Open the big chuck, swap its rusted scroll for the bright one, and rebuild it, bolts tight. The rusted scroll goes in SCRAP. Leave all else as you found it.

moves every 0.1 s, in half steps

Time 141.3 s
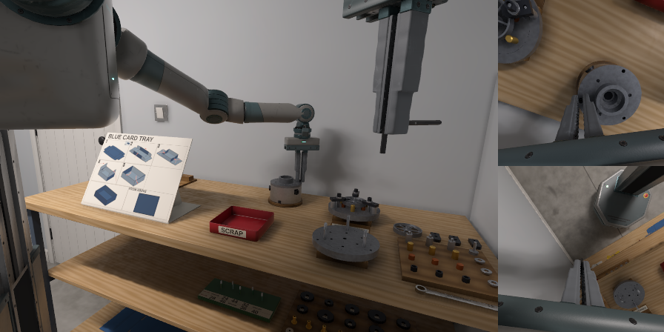C513 R540509330500600500458500591005e518444248 L553577527500600500402500480009e468504511

L495498502500354500500
L495498502499354502500
L495498502499352502500e513508483
L495498502500376500500
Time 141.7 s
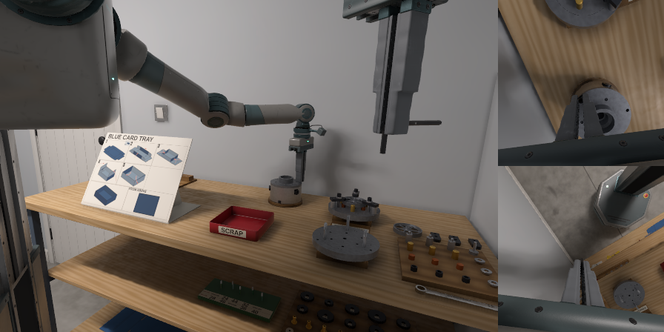C513 R540509330500600500458500591005e518444248 L553577527500600500451500413009e469507508

L495498502500422500500
hold
hold
hold
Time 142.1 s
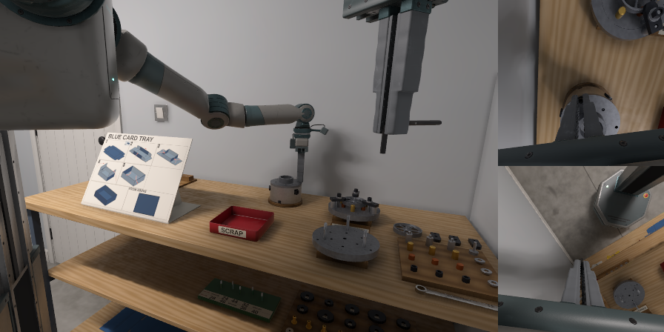C513 R540509330500600500458500591005e518444248 L553577527500600499484499401009e469508508

hold
L495498502502500501510
L495498502502500501507
L497498501
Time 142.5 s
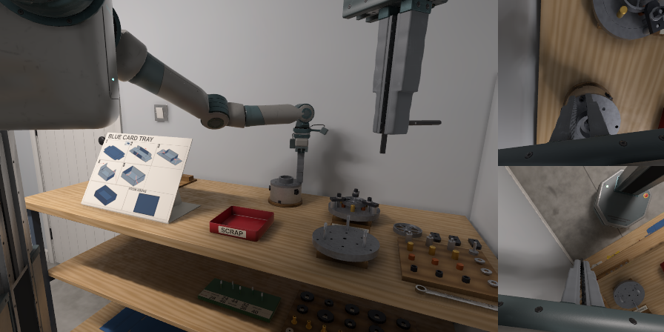C513 R540509330500600500458500591005e518444248 L552577528500600500484500401016e469508508

hold
L498498499500528500500
L498498499500576500500
L498498499498618499500
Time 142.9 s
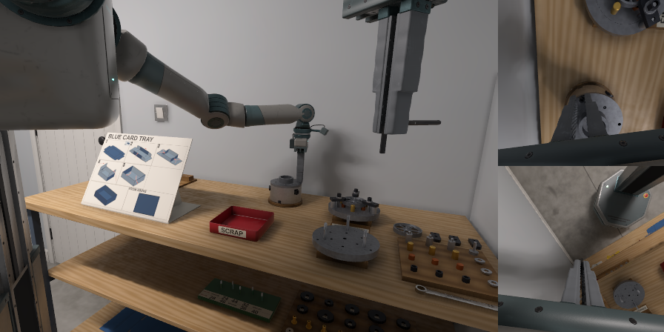C513 R540509330500600500458500591005e518444248 L552577528500600500469500405016e469508508

L496498499498640499500
L496498500498644499500e503478508
L496498500500644500500
L497498501501644498500
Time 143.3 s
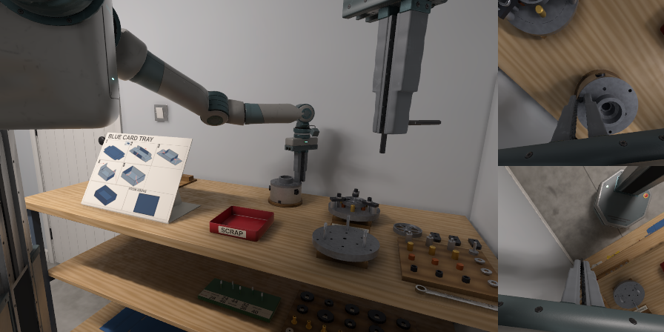C513 R540508330500600500458500591005e518444248 L552577528500600500409500458016e469505510

L496500499500646500500
L498498499500646500500
L498496499500646500500
L497496501500644500500e507480505
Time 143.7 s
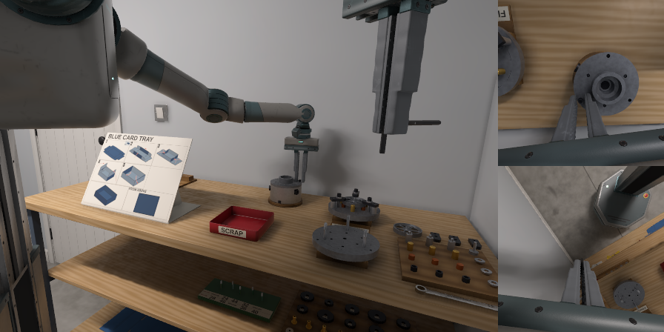C513 R540509330500600500458500591005e518444248 L552577528500600500409500541016e468503511

L496498500498644499500
L498498499498644499500
L496498499500646500500
L498498499500646500500
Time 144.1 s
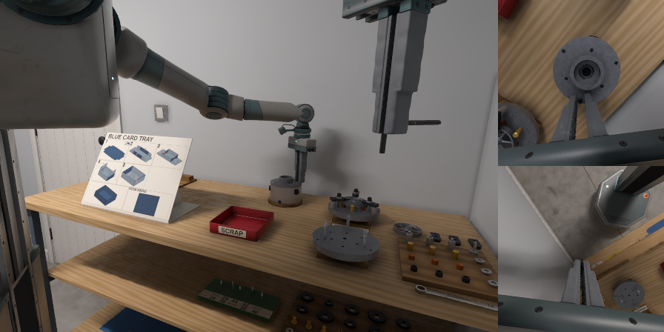C513 R540509330500600500458500591005e518444248 L552577528500600500471500596016e468500513

L497498501500646500500e508482501
L498498499500644500500
L496498500500644500500
L496496499500644500500
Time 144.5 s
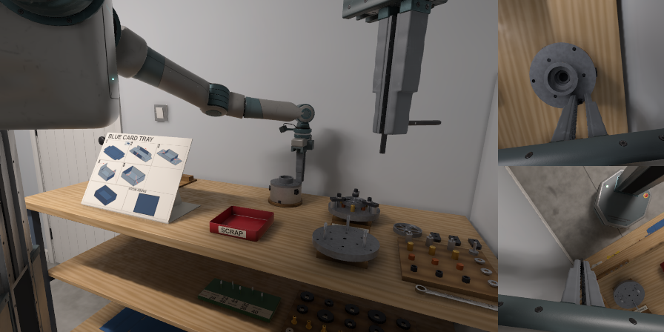C513 R540509330500600500458500591005e518444248 L552577528500600500553500585016e469498514

L496498500498644499500
L498498499498646499500
L498498499499646497500
L498498499501646498500e506486500
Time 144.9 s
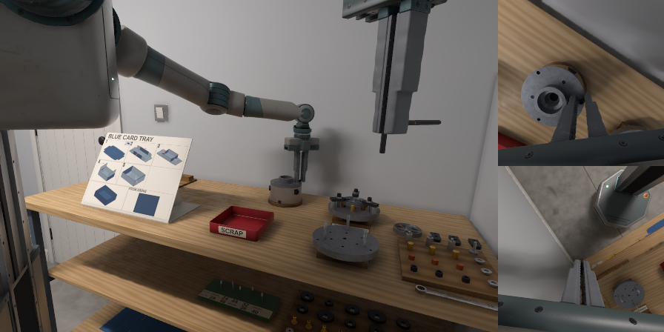C513 R540509330500600500458500591005e518444248 L552577528500600500599500516016e469497514

L496498499501644498500
L497498501500644500500
L496498499500644500500
L498498499500646500500
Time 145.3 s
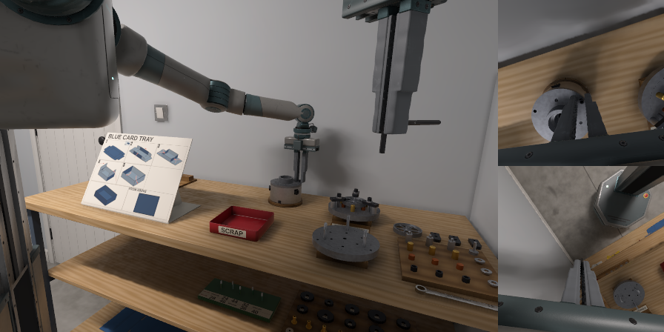C513 R540509330500600500458500591005e518444248 L552577528500600500577500436016e469495515

L496498499500628500500
L497496501498584499500
L496496500498540499484
hold
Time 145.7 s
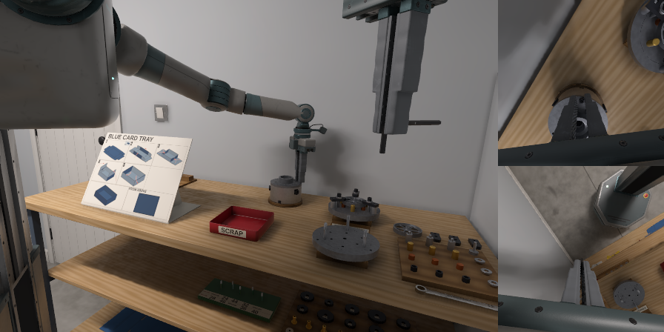C513 R540509330500600500458500591005e518444248 L552577528500600500530500405014e469494515

hold
hold
L497498501500482500500
L497498501502438501500e509496493
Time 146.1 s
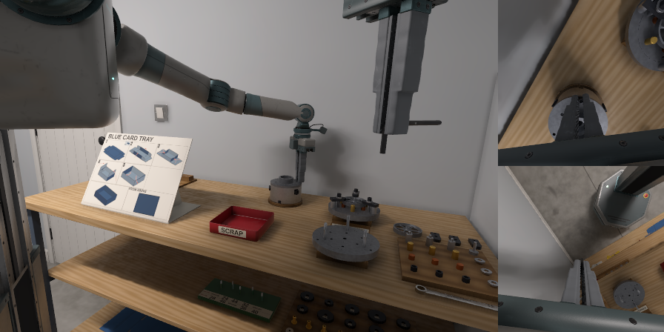C513 R540509330500600500458500591005e518444248 L553577527500600499531499405009e469494515

L497498501502394501500
L497498503502366501500
L497498503500358500500
L497498503500356500500
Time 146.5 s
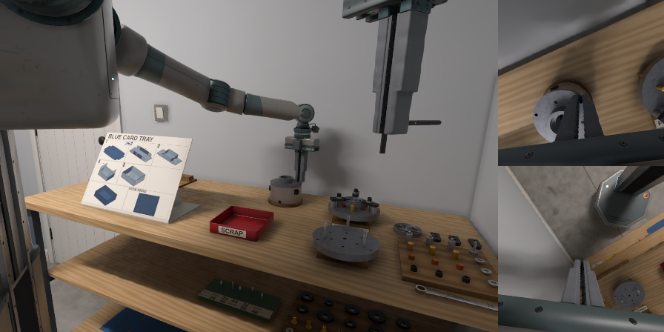C513 R540509330500600500458500591005e518444248 L553577527500600499584500445009e469495515

L497498503502356501500
L497498503502354501500
L497498503502354501500e508506490
L497498503502354501500
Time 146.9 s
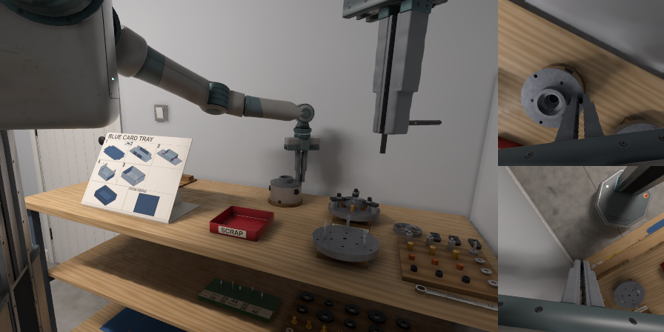C513 R540509330500600500458500591005e518444248 L553577527500600500599500517009e469497514

L495498502500356500500
L495498502500356500500
L495498502500356500500
L495498502500354500500e508508490
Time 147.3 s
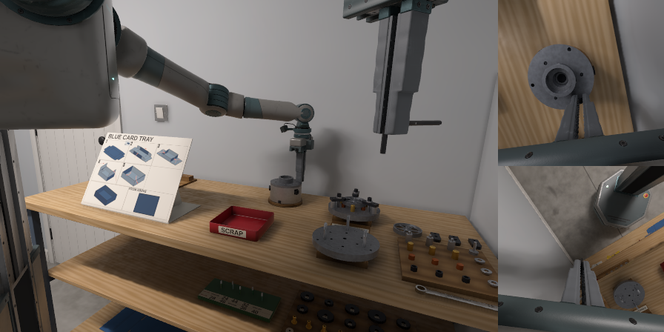C513 R540509330500600500458500591005e518444248 L553577527500600500543500590009e468499514

L495498502499354502500
L495498502499354502500
L495498502499354502500
L495498502502354501500
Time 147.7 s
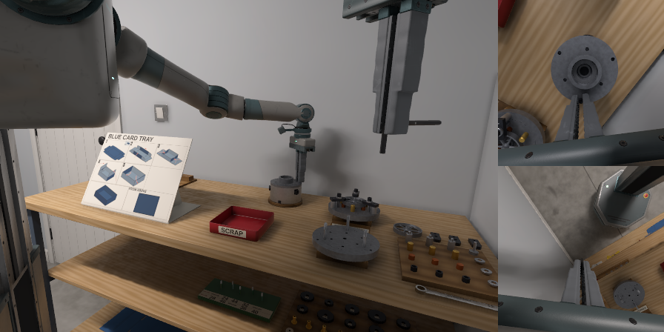C513 R540509330500600500458500591005e518444248 L553577527500600500470500595009e468501513

L495498502502356501500e509510488
L495498502500356500500
L495498502500356500500
L495498502500354500500
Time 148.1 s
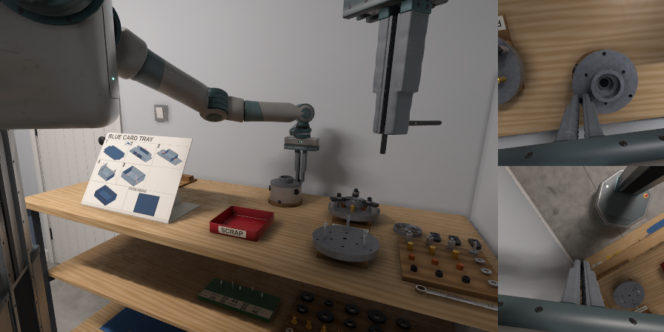C513 R540509330500600500458500591005e518444248 L553577527500600500405500531009e468503512

L495498502500354500500
L495498502500354500500e511510487
L495498502500356500500
L495498502499354502500
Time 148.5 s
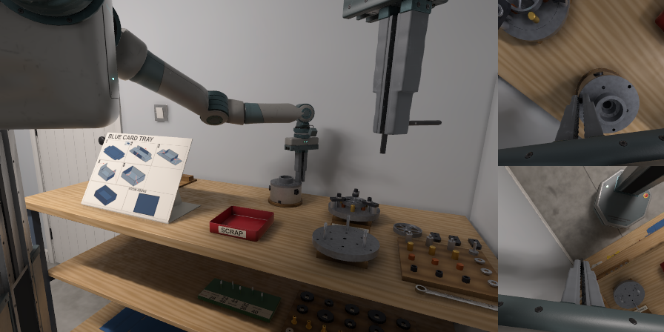C513 R540509330500600500458500591005e518444248 L553577527500600500409500458009e468505510

L495498502499352502500
L495498502500360500500
L495496502502404501500
L495492502502450501500
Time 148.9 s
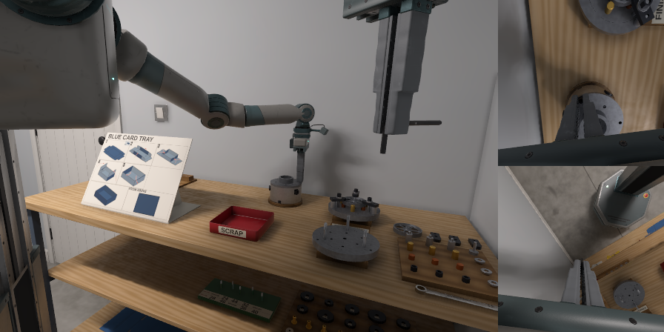C513 R540509330500600500458500591005e518444248 L553577527500600500477500403009e469508507

Le509490499
hold
hold
hold
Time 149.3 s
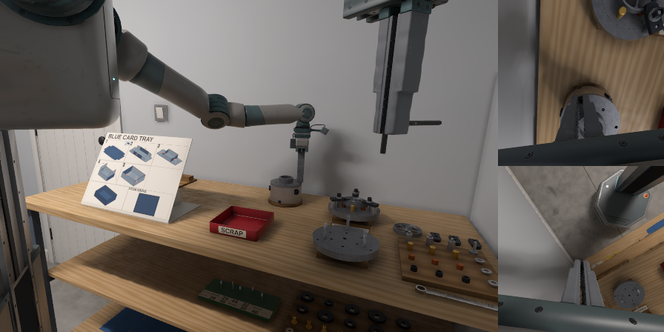C513 R540509330500600500458500591005e518444248 L553577527500600500484500401009e469508508

L495492502500500500510
L497492503500500500507
hold
L498498499500502500500
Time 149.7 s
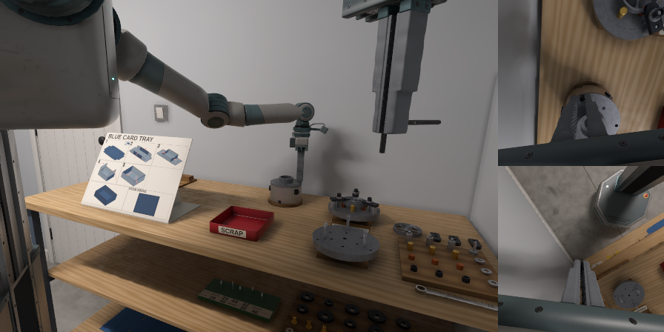C513 R540508330500600500458500591005e518444248 L552576528500600500484500401016e469507508

hold
L498502499500530500500
L496504499500576500500
L496504499500616500500
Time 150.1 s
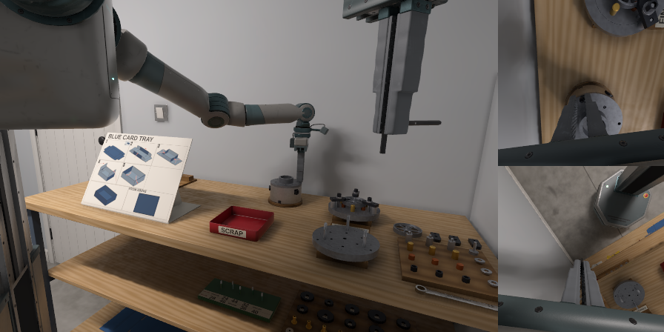C513 R540509330500600500458500591005e518444248 L553576528500600500469500405016e469507508

L496502500500638500500
L497500501500644500500
L497498501498646499500e503478508
L498498499498644499500
